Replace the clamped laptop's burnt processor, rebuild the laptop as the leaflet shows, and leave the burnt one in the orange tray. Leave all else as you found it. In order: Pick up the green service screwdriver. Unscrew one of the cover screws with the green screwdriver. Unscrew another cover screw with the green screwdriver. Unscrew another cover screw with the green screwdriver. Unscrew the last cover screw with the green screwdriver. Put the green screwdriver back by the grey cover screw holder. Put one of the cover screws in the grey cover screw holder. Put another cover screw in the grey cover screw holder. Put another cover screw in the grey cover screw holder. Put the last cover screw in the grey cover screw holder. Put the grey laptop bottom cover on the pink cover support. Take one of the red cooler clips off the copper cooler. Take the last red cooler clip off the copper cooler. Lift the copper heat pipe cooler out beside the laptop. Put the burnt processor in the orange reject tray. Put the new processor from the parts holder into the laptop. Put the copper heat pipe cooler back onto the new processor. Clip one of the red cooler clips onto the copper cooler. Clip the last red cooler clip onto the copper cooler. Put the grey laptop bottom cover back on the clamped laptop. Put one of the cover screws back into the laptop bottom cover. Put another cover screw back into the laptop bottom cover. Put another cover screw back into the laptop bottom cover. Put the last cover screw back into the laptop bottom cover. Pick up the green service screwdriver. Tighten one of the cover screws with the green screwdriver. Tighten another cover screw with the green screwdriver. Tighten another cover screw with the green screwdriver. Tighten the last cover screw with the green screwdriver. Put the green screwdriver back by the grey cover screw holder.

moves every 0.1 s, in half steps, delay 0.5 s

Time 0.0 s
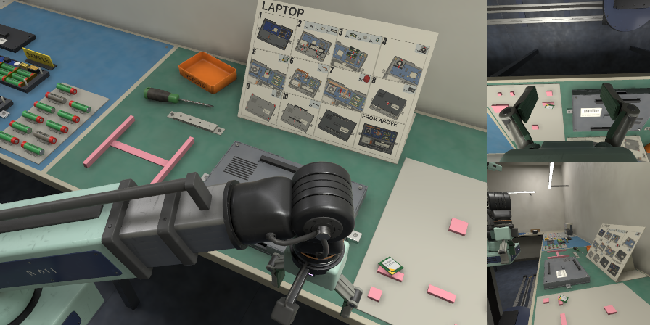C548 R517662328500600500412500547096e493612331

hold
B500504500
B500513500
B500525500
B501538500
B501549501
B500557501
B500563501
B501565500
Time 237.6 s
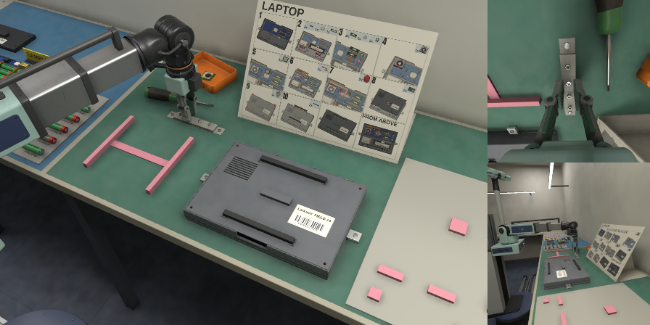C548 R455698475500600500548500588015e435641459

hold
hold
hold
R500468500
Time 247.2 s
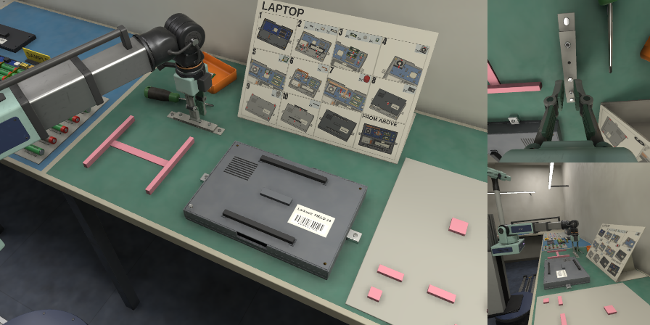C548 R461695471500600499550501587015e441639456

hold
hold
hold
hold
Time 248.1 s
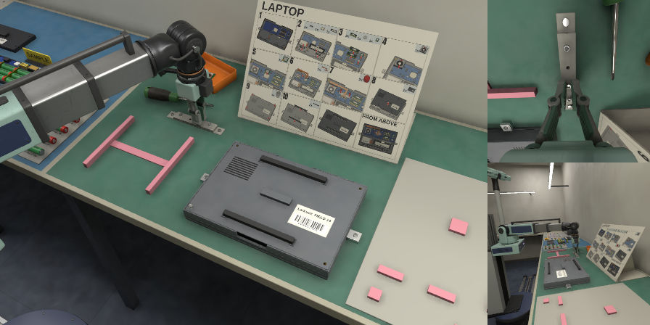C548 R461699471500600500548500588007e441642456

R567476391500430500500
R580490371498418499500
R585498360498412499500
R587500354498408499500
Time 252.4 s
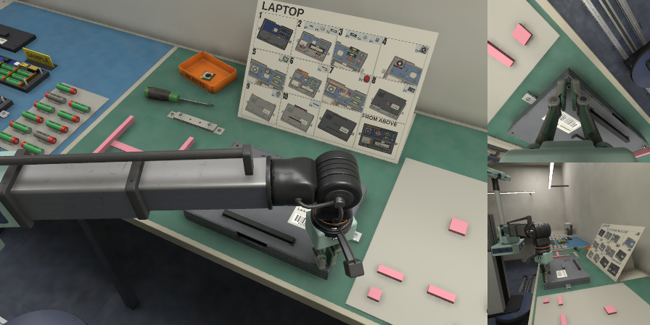C548 R528692361500600500403500475007e504637363

R502502501500666500500
R502502501500668500500
R502502501500666500500
R502502501500666500500
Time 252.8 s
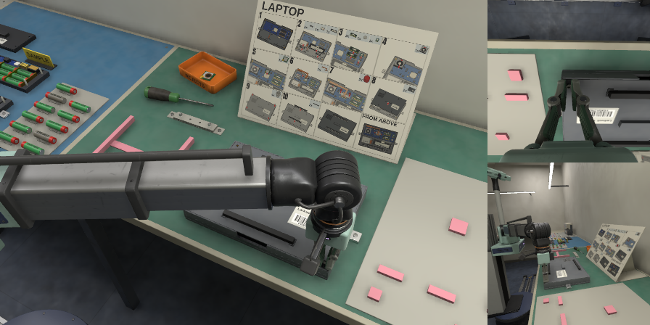C548 R528692361500600500415500553007e504637363

R502500501500666500500
R502500501500668500500
R502500501500668500500
R502500501500666500500
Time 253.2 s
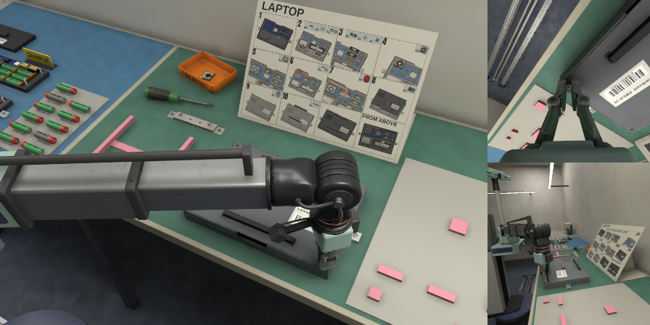C548 R528692361500600500487500599007e503637363

R502500501500666500500
R502500501500666500500
R502500501500666500500
R502500501500666500500
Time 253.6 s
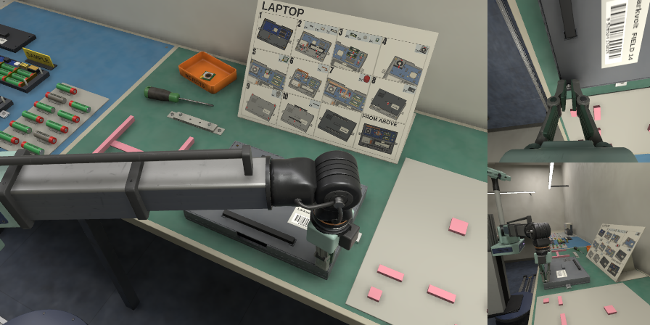C548 R528692361500600500569500572007e503637363

R501500498500668500500
R501500498500668500500
R501500498500660500510
R500500500500618500508
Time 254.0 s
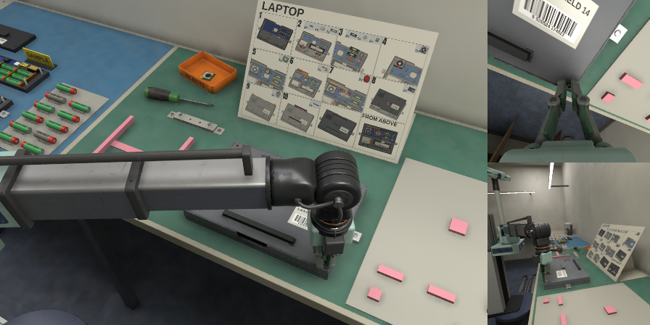C548 R528693361500600500600500492007e503637363

hold
hold
R500500500500510500500
hold
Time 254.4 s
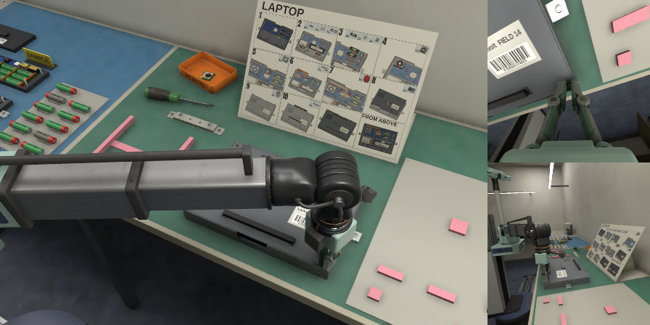C548 R528693361500600500557500418007e503637363

hold
hold
R490486518500488500500
R477472538500474500500
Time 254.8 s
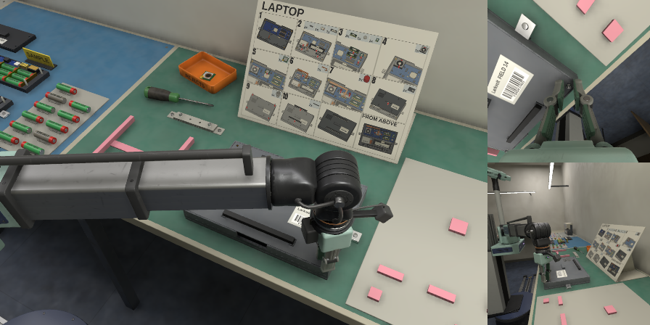C548 R528693361500600500520500402015e503637363

R458472574500452500500
R439480605500432500500
R424492629500416500500
R417498645500404500500
R413500652500400500500
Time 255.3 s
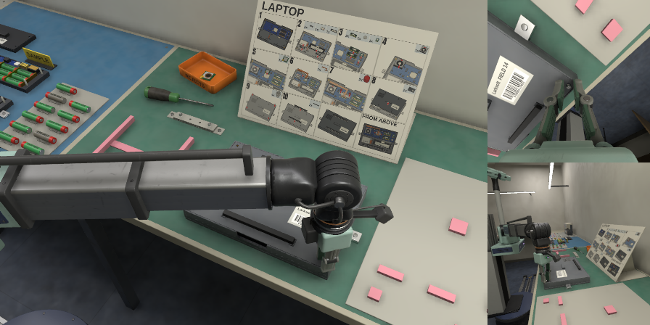C548 R528692362500600500520500402015e503636363

R412500654500398500500
R409500655500398500500
R409500655500396500500
R411500656501396503500
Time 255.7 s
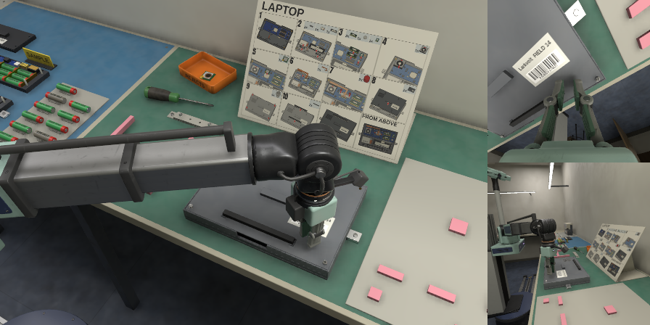C548 R521689375500600500549500413015e496633375

R411500656501396503500
R411500656501396503500
R411500656502398501500
R409500655500398500500
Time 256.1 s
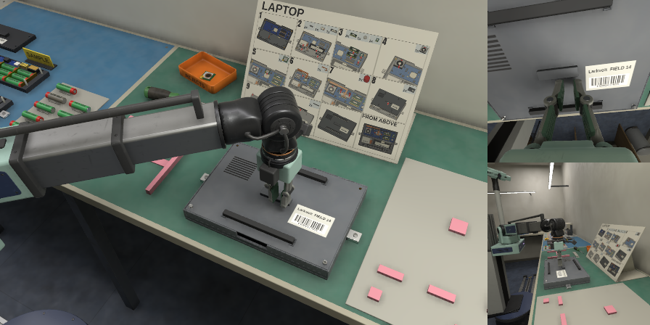C548 R507689399501600499587499451015e482633396

R411500656500398500500
R414500648502402501500
R421500638502408501500
R431504619502420501500
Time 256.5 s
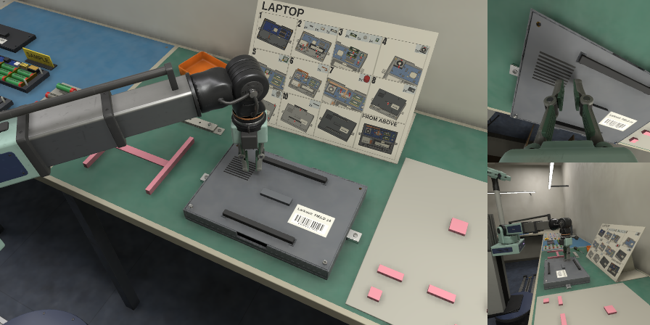C548 R493689423500600499600500505015e469633416

R443512600502434501500
R458534574502452501500
R470554550500466500500
R484558528
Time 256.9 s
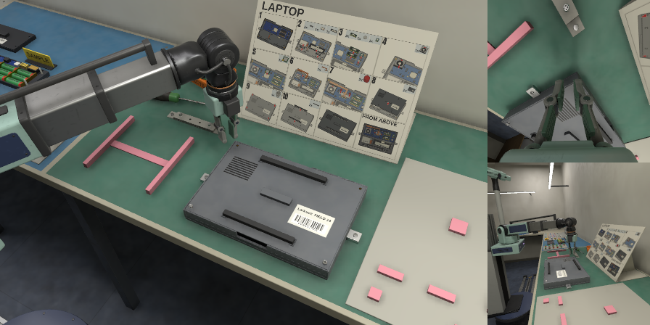C548 R479689447500600499583500556015e457633437

R490548513500490500500
R498528504
R500516500502500501484
R500506500
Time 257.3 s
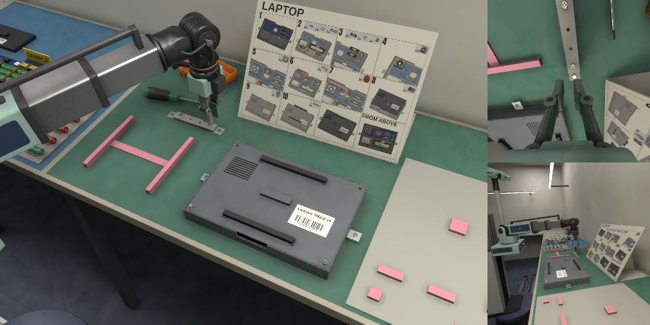C548 R470690464500600500555500583015e449635451

R500502500500500500500
hold
hold
hold
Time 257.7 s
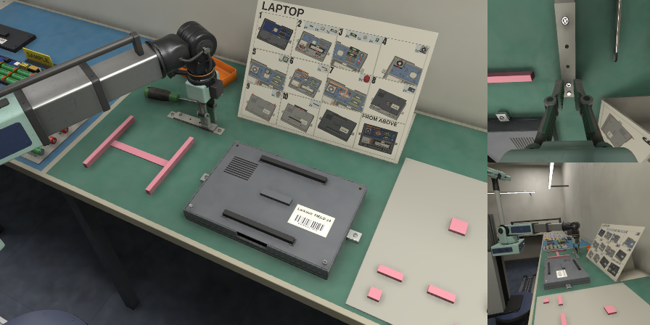C548 R468698468500600500548500588015e447642454

hold
hold
R500468500
R503438499500498500500
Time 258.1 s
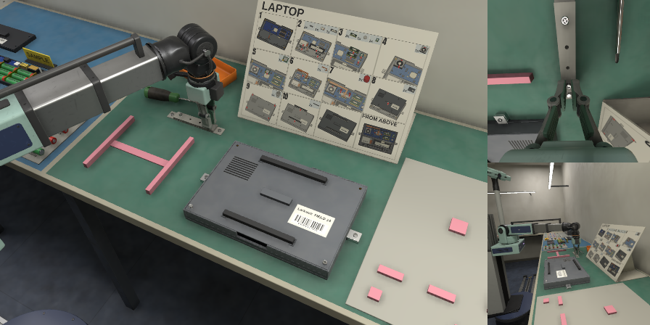C548 R468699468500600500548500588007e447642454

R512422492500490500500
R526430479500476500500
R554454460500452500500
R581476441500428500500
R605490425500406500500
R621498412500392500500
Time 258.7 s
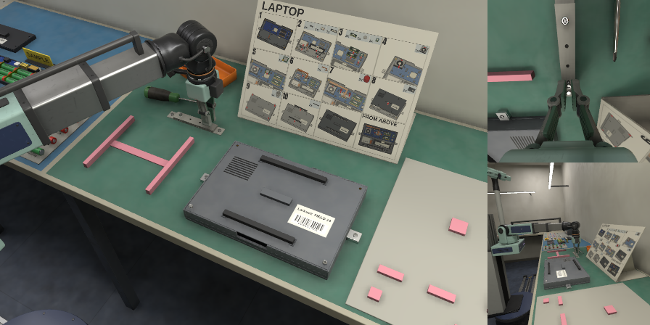C548 R468697468500600500548500588007e447639454

R631500405500384500500
R634500402498382499500
R634500402498380499500
R634500402498380499500
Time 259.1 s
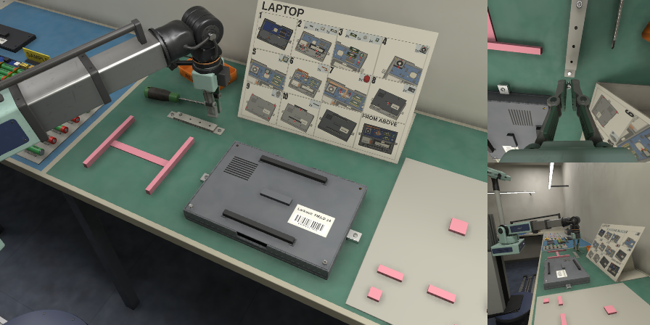C548 R474686463500600500529500596007e453632450

R634500402498378499500
R634500402500378500500
R634500402500378500500
R634500402501378498500
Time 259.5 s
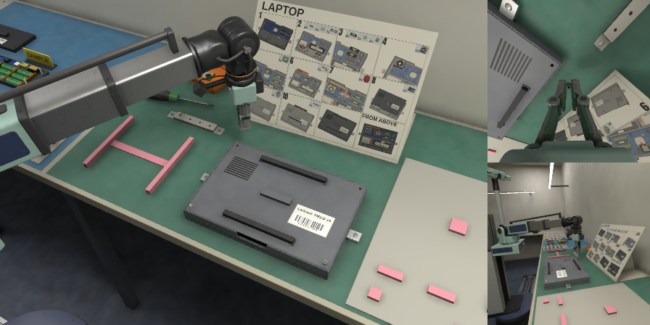C548 R491686451500600501479499598007e471631438

R634500402501378498500
R634500402501380498500
R625500409498388499500
R612502419498400499500
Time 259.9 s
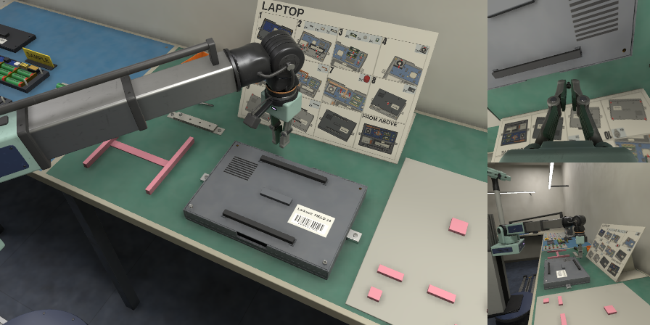C548 R514686434500600500419500559007e491631426

R587510437498420499500
R563518453501442498500
R538518472501464498500
hold
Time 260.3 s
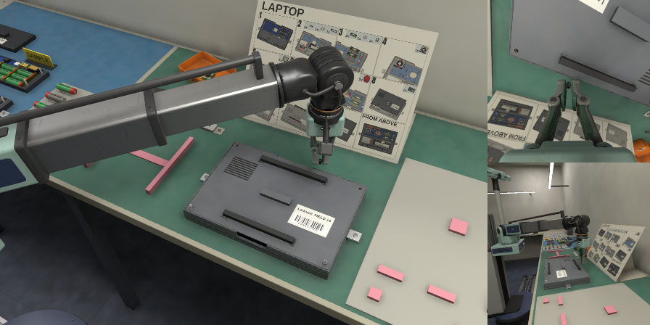C548 R533686421500600501400500506007e511631413

hold
hold
hold
hold
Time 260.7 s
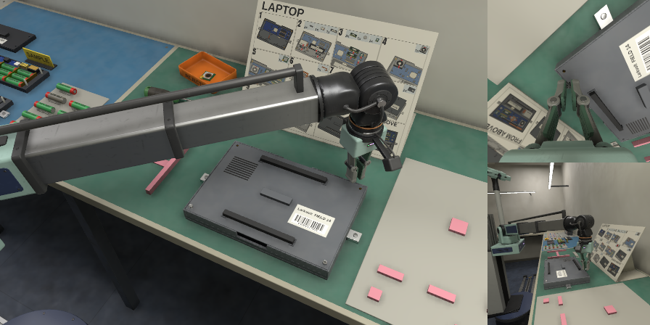C548 R551687408500600500412500453007e526632404

R499508502
R499516502
R500522500
R500520500
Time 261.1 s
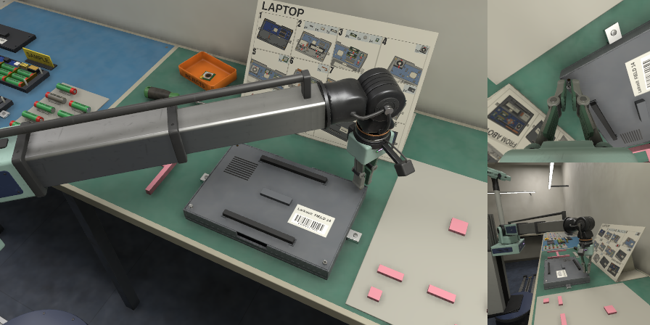C548 R553689406500600500416500446007e528633402

R500514500
hold
hold
hold
R500500500
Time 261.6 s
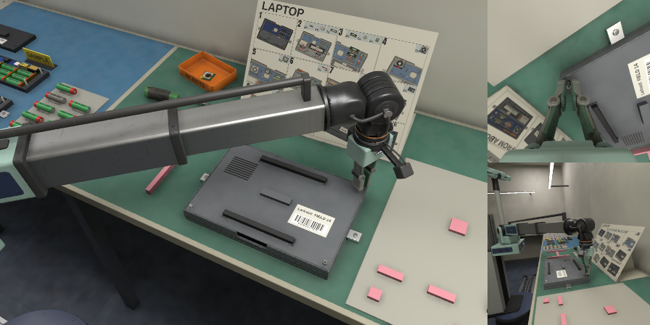C548 R553691406500600500416500446007e528635402

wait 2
R500502500
R500502500500508500500
R500504500500550500500
R500502500500598500500
R500502500500636500500
R500502500500654500500
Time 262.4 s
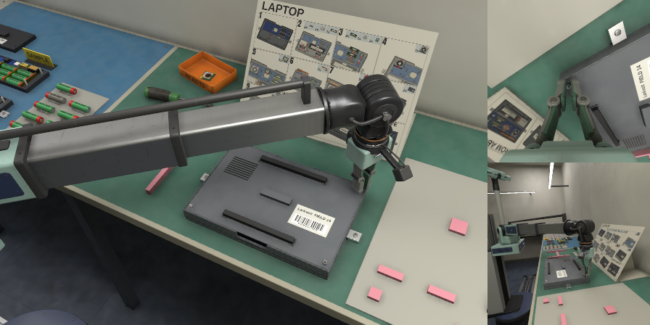C548 R553692406500600500416500446007e528636402

R500502500500662500500
R500502500502664501500
R500502500502666501500
R500502500502666501500
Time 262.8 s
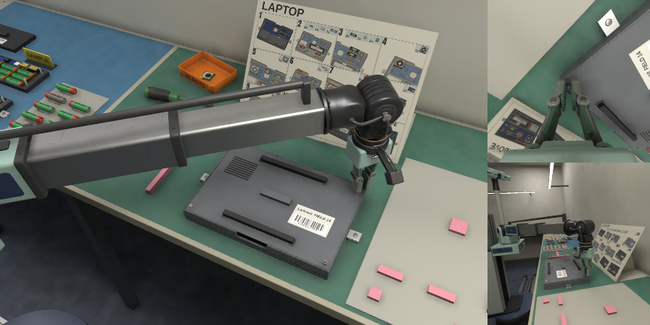C548 R553693406500600500404500473007e528637402

R500500500500668500500
R500500500500668500500
R500500500500666500500
R500500500500666500500
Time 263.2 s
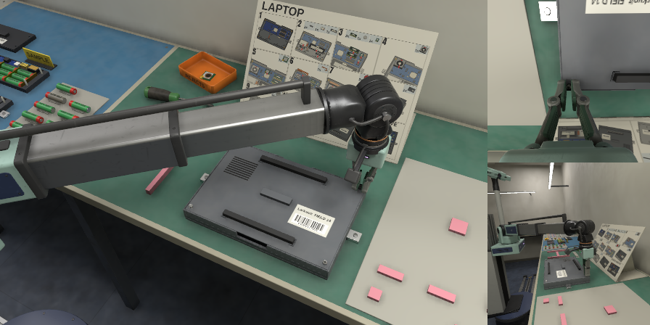C548 R553693406500600500416500554007e528637403

R500500500500666500500
R500500500500666500500
R500500500500666500500
R500500500500668500500
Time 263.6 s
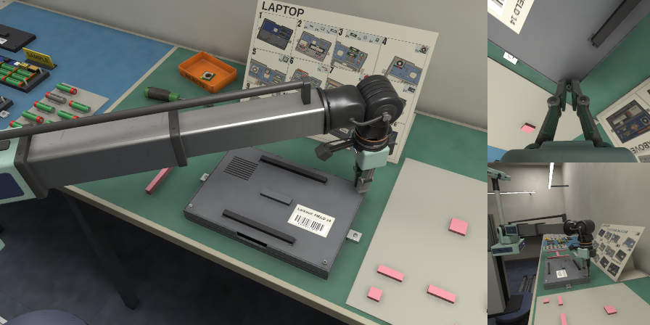C548 R553693406500600500490500599007e528637402

R500500500500668500500
R500500500500668500500
R500500500500666500500
R500500500500666500500
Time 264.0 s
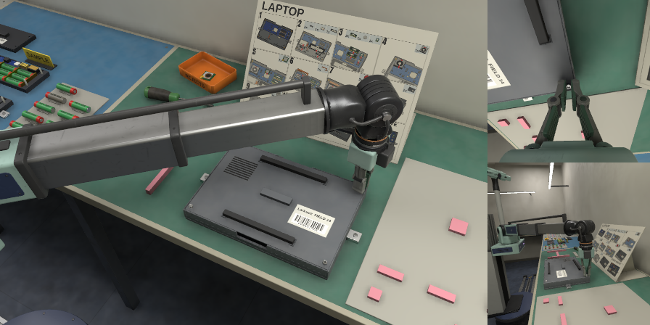C548 R553693406500600500570500571007e528637402

R500500500500666500500
R500500500500658500510
R500500500500618500508
hold
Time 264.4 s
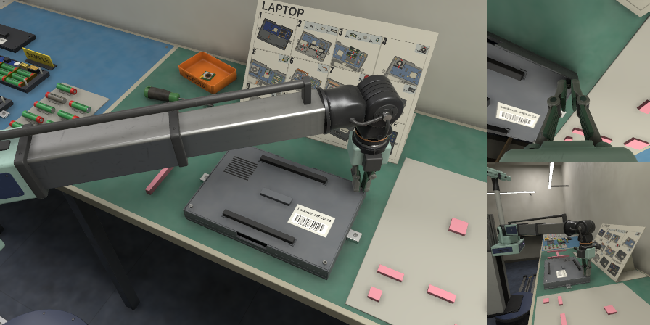C548 R553693406500600500599500490007e528637402

hold
hold
hold
hold
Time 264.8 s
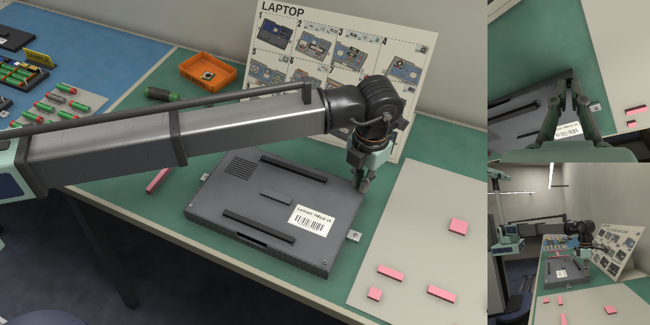C548 R553693406500600500557500418007e528637402

hold
R485484511500492500500
R467470523500480500500
R433470546500460500500
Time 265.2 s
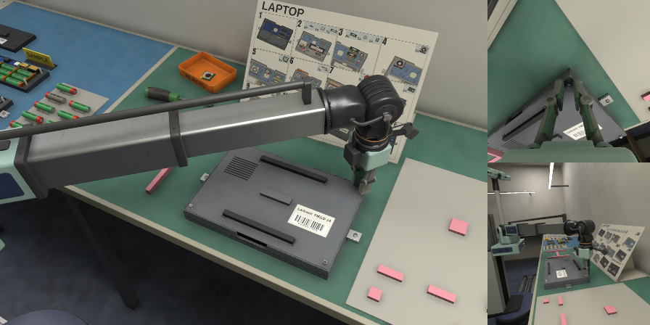C548 R553693406500600500539500408015e528637402

R406480565500442500500
R384492581500430500500
R372498589500422500500
R366500591500418500500
R363500594500416500500
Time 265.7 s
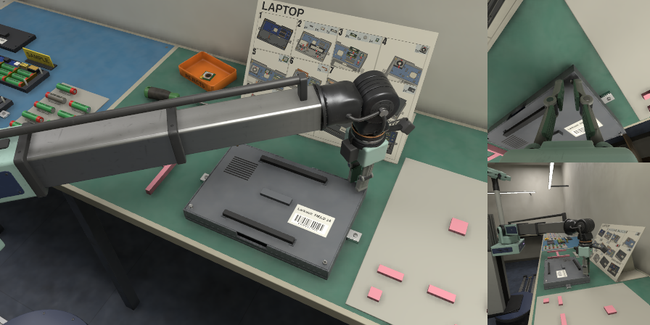C548 R550690408500600500544500410015e527635404

R363500594500414500500
R361500594500414500500
R361500594500416500500
R363500594499416502500
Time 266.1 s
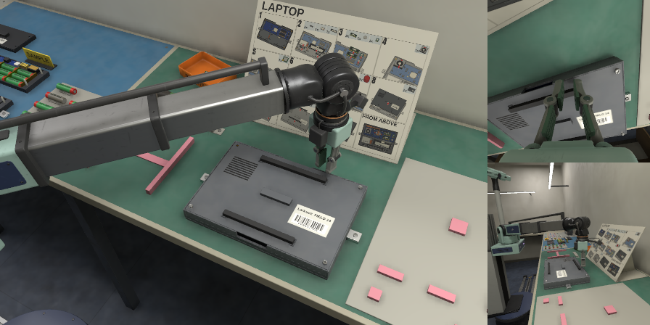C548 R533689420500600500573500432015e511633413

R363500594499416502500
R363500594501416503500
R363500594502414501500
R363500594502414501500
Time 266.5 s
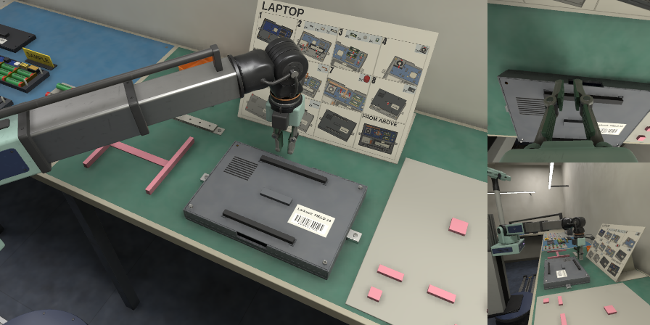C548 R511689435501600500596499472015e490633426

R362500596500414500500
R363500594500416500500
R369500590500420500500
R376502583501426503500
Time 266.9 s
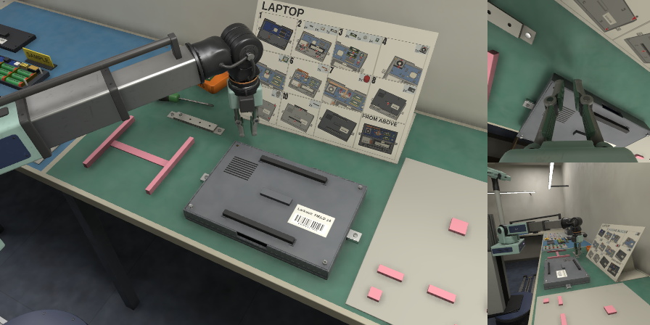C548 R490689450500600499599500516015e470633438

R391506574501434503500
R407516563501444503500
R433536546500458500500
R457554530500474500500
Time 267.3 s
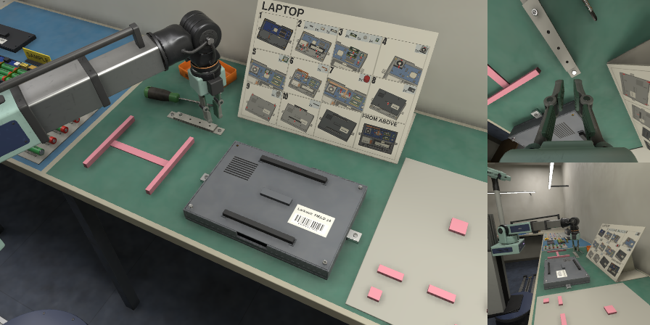C548 R469689465501600500581500559015e450633450

R479556515500486500500
R491544507
R497526503
R498514499502500501484
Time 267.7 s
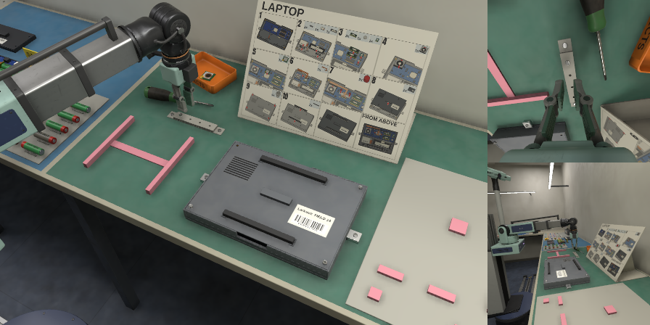C548 R452690476500600500556500583015e434634459

R500506500
hold
R500502500500500500500
hold
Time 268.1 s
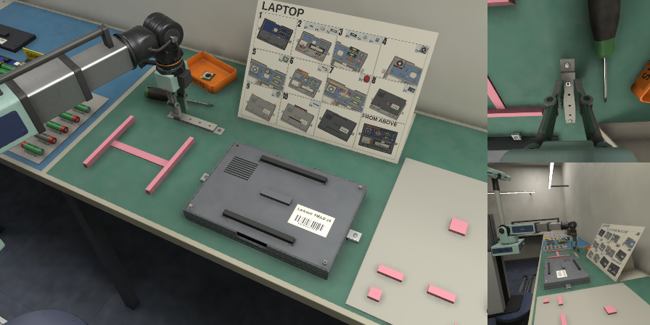C548 R448698479501600500548500588015e429641462

hold
R500470500
R500442500500498500500
R504424495500490500500
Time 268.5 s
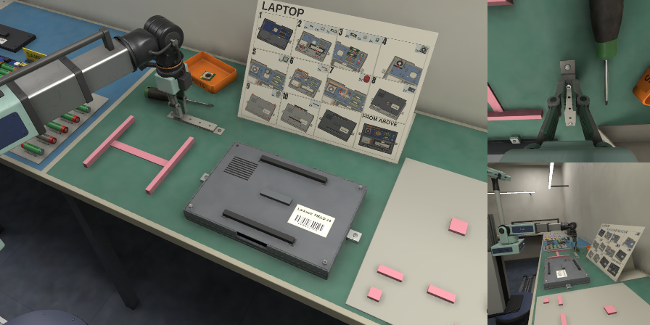C548 R448699479500600500548499588007e429642462

R511430489500478500500
R520452482500460500500
R528474475500442500500
R539488464500416500500
R548496453498392499500
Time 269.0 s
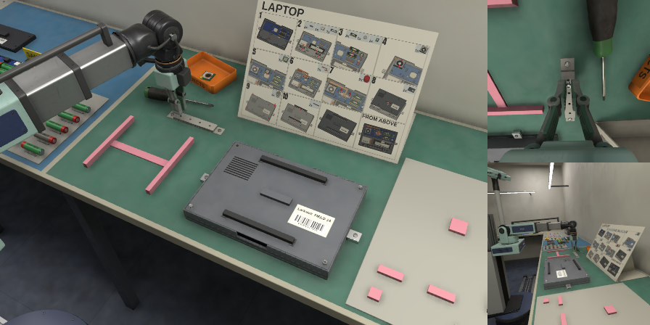C548 R448694479500600500548500588007e429639462

R558500444498372499500
R564500440498360499500
R567502437498354499500
R567500437500352500500
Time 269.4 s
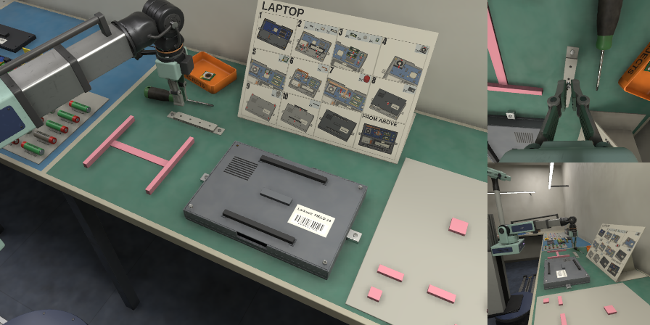C548 R451686476500600501527499596007e431632460

R568500435500350500500
R568500435500350500500
R568500435498348499500
R566500436498350499500
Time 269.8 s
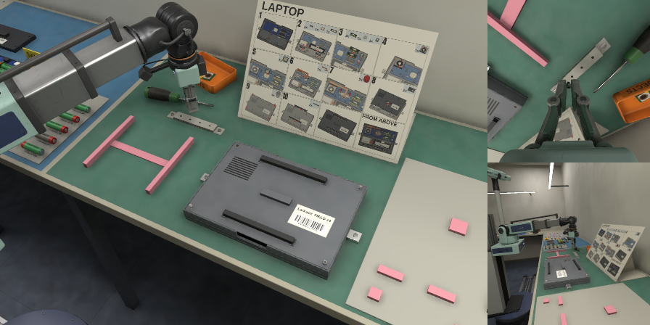C548 R460686468500600500462500593007e438631454

R565500438498354499500
R561500441500362500500
R554500449500382500500
R543502459500404500500
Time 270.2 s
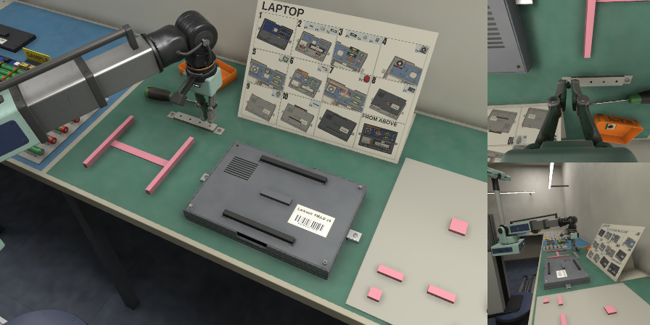C548 R470686458500600501407499538007e448631446

R532510470501428498500
R523516477501446498500
R515516485500466500500
hold
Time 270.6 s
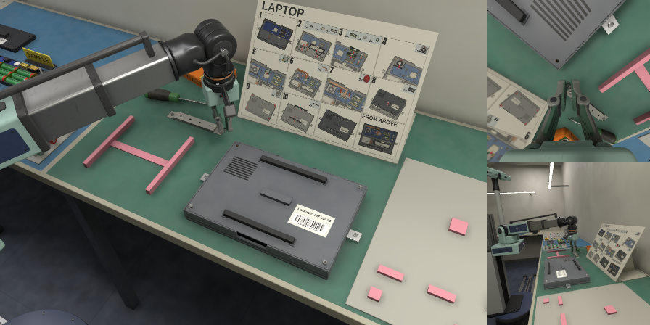C548 R480686448499600500407499463007e457631438

hold
hold
hold
hold
